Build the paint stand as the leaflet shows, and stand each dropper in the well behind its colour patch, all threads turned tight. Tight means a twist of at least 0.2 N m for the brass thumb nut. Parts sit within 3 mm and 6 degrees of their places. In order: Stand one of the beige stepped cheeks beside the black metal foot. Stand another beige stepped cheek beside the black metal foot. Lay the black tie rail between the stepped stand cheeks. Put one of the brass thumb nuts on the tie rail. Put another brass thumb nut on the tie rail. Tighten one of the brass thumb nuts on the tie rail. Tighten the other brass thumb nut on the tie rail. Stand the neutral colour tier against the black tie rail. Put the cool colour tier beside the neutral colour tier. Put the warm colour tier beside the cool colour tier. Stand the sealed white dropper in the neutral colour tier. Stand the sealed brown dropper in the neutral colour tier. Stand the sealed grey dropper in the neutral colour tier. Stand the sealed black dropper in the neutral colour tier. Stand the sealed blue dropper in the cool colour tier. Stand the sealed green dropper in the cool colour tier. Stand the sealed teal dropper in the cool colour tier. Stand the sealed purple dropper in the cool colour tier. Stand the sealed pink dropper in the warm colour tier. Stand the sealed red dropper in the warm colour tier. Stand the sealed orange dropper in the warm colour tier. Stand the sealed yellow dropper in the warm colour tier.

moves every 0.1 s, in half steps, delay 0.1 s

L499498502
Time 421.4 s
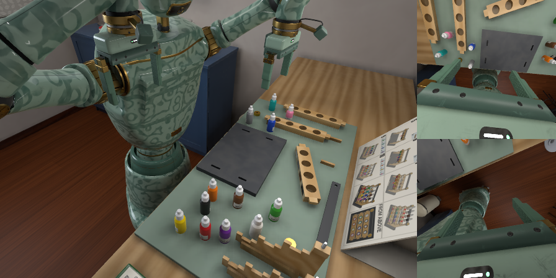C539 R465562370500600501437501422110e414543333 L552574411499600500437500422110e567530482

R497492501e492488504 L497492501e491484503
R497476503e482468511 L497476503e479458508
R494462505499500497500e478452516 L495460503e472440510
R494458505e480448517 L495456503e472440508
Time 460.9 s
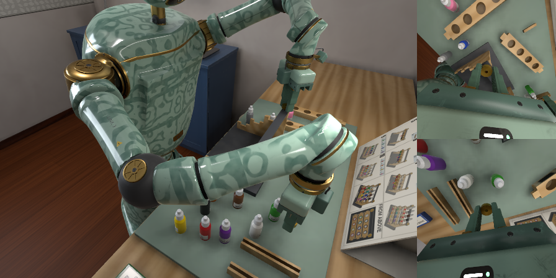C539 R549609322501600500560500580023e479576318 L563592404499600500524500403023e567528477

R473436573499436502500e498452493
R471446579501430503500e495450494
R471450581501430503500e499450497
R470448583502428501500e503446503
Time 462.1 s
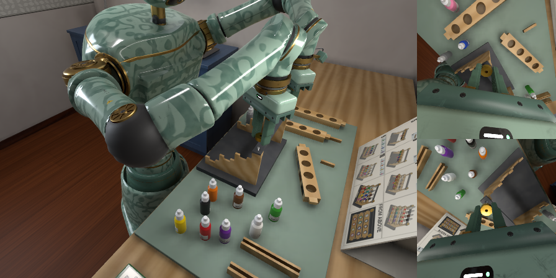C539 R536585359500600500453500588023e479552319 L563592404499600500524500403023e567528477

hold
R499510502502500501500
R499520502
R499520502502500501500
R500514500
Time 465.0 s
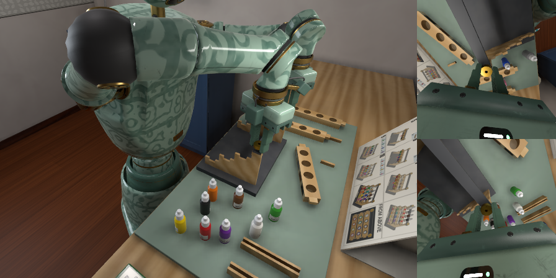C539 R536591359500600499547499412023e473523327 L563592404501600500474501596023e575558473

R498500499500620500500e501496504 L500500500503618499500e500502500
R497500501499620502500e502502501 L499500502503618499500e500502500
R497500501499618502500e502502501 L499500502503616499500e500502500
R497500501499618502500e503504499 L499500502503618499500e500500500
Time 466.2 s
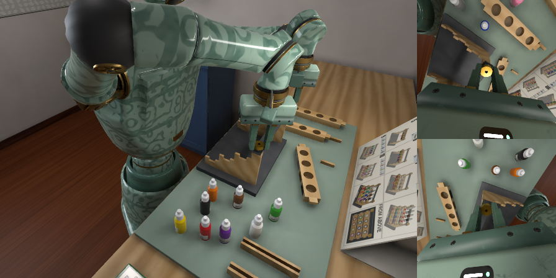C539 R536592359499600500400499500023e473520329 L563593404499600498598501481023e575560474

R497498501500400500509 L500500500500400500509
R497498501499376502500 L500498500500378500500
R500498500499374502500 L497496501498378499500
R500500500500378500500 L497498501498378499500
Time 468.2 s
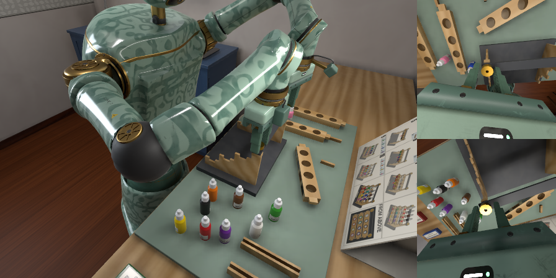C539 R536592359501600501554499584032e480559318 L563592404499600501431500428032e562521475

R500500500499376502500e502498501 L497500501500376500500e503502503
R500498500500376500500e499494502 L498498499500376500500e496494501
R497498501500394500486e500498500 L498498499500394500486
R497498501500478500500 L498498499500478500500
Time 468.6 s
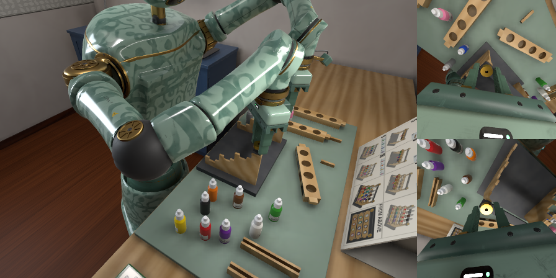C539 R536592359499600501468499595032e480558318 L563593404499600500514501401032e562521476

R497500501500566500500 L499500502500566500500
R500500500500614500500 L501500503500614500500
R499500502500622500500 L499500502500622500500
R497500501501622498500 L500500500500624500490
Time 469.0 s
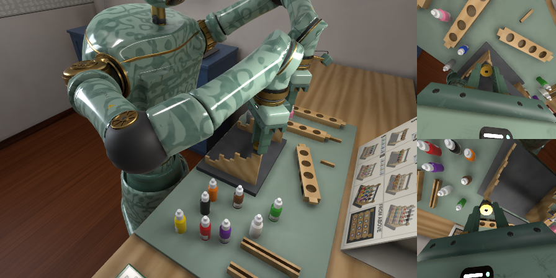C539 R536592359500600501492499600024e479553318 L563593404499600501490500401025e565524476

R497500501501622498500 L499500502500624500500
R497500501500622500492 L501500503501622498500
R497500501500624500500 L499500502503624499500
R497500501500622500500 L502500501503622499500
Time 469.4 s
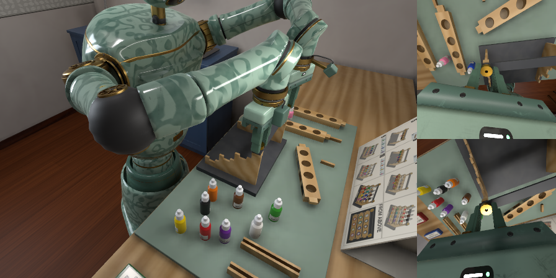C539 R536592359501600501572499569023e476543318 L563593404499600501416500446025e570534477

R497500501502622501500 L500500500503622499500
R499500502500622500500 L502500501501622498500
R499500502500622500500 L502500501501622498500
R497500501500624500500 L500500500501624498500
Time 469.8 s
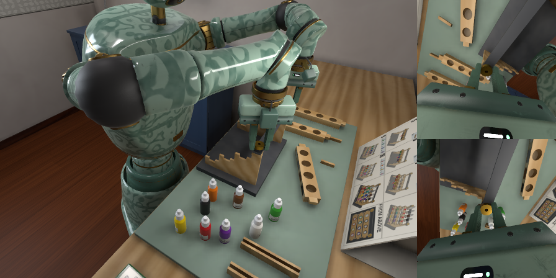C539 R536592359501600500599499488023e474534321 L563593404500600501405500531025e573543476

R497500501500622500500e492450525 L500500500501622498500
R498500499500622500500 L500500500501622498500
R498500499500622500500 L500500500501622498500e505552489
R498500499500624500500e499478516 L498500499503624499500
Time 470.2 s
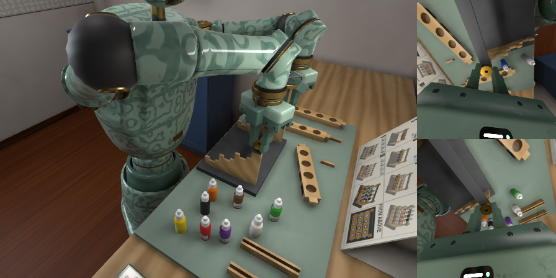C539 R536592359501600499561499421023e473524326 L563593404501600500455500589025e574552475

R498500499500624500500e502492507 L498500499503624499500e502530492
R498500499500622500500e504502501 L498500499503622499500e500506500
R499500502500622500500e504502501 L499500502503622499500e499502502
R499500502500622500500e504504499 L499500502503622499500e500502500
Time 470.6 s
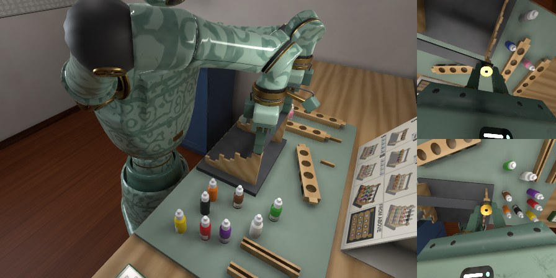C539 R536592359500600499477499403023e472521328 L563593404501600499542501591025e575559473

R499500502500624500500e502502501 L499500502503624499500e500502500
R497500501500624500500e501496504 L499500502503624499500e500500500
R497502501500616500500 L499500502503616499500e500498500
R497500501499574502500 L499500502501574498500
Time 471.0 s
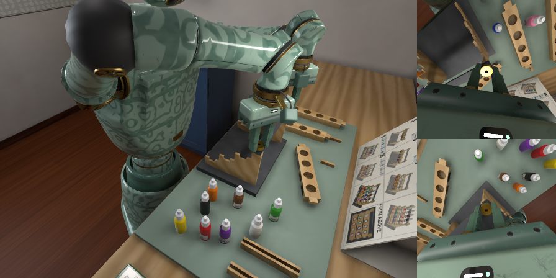C539 R536592359499600500406499467023e473520329 L563593404499600499599501514025e575560473

R497500501499528502500 L500500500501528498500
hold
L500500500
R498500499500496500510 L499500502499496497510
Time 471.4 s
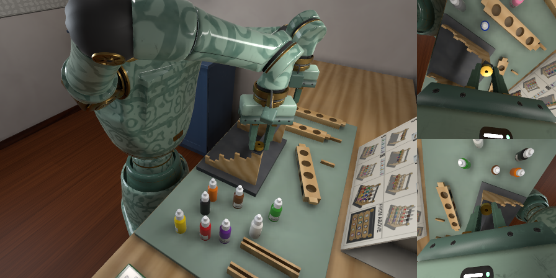C539 R536592359499600500400499500023e472518331 L563593404499600499598501481025e575560473

R497500501500460500509 L499500502498460499507
R499498502499412502500 L500498500500414500500
R500498500499384502500 L500496500500386500500
R500498500500378500500 L500498500498378499500
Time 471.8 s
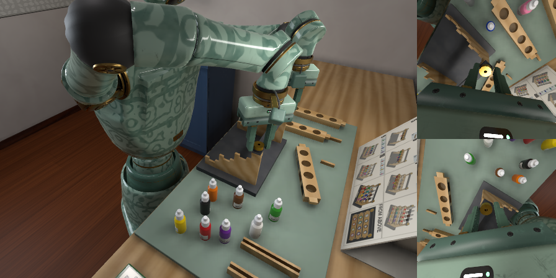C539 R536592359499600500402499480032e473521328 L563593404499600499600501501032e575557474

R500500500500376500500 L497498501498376499500
R500500500500376500500 L497498501498376499500
R500500500500378500500 L497498501497378501500
R500498500500378500500 L499498502497378501500
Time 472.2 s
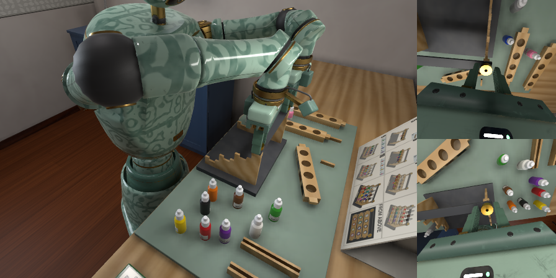C539 R536592359500600499464499407032e474531323 L563593404501600499554500584032e573546476

R500498500500376500500 L499498502499376502500
R500500500500378500500 L498498499500378500500
R499500502499378502500 L498498499500378500500
R499500502499378502500 L497498501498378499500
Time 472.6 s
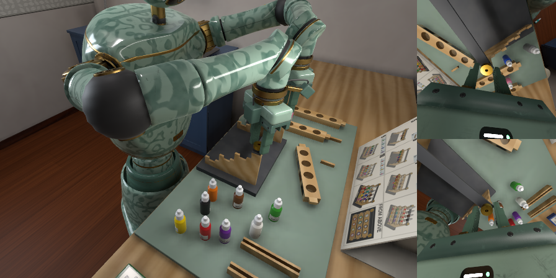C539 R536592359501600499550499413032e475541319 L563593404501600500468500595032e571537477

R499498502500378500500 L497498501498378499500
R498500499500378500500 L497498501499376502500
R498500499500376500500e511552497 L498498499499376502500e471450491
R499500502500376500500 L497498501500378500500
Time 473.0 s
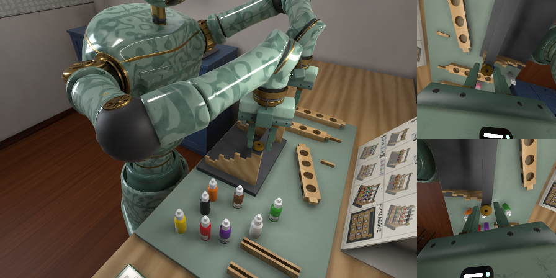C539 R536592359501600500599499484032e477550318 L563593404501600501406500535032e566527476

R499498502500378500500 L497498501500378500500e481470494
R499498502498378499500e510532503 L499498502498376499500e494490498
R499500502500378500500e504512501 L500500500498378499500e501500503
R499500502500378500500e500502500 L498500499500378500500e503504503
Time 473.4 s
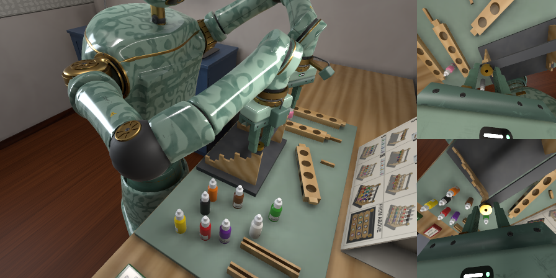C539 R536591359501600501574499567032e480559318 L563593404500600501415501448032e562521475

R498498499500378500500e500498500 L498498499499378502500e501502503
R497500501500378500500e500498500 L497498501497378501500e501502504
R499500502500378500500e500494500 L499498502498378499500e501500504
R499498502500384500486e500498500 L497500501500384500486
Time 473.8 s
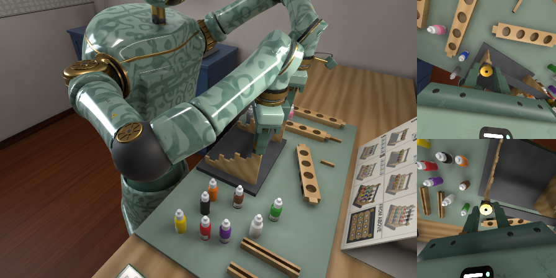C539 R536592359500600501494499600032e480559318 L563593404499600500487500401032e562521476

R498498499500456500500 L498500499500456500500
R498500499500552500500 L498500499500552500500
R497502501500610500500 L501500503500610500500
R499502502500624500500 L501500503500622500500
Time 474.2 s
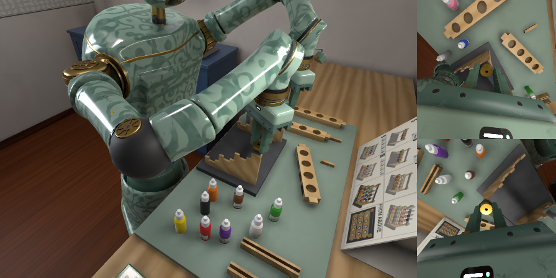C539 R536592359500600501465499594025e480556318 L563593404499600500516500401023e563521476

R497500501500622500490 L499500502501622498500
R497500501500624500500 L499500502501624498492
R497502503500624500500 L499500502503624499500
R497502503500624500500 L502500501503624499500
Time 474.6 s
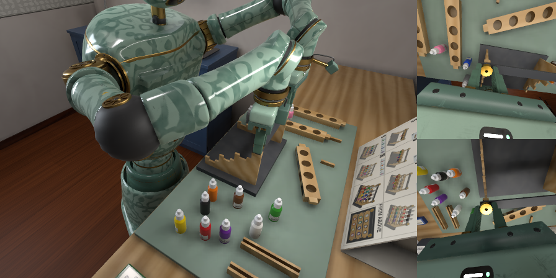C539 R536592359500600501551499586025e477547318 L563593404499600500433500426023e568531477

R497502503501624498500 L502500501503624499500
R497502503501622498500 L501500503503622499500
R497502503500622500500 L501500503501622498500
R497502503502624501500 L500500500501624498500
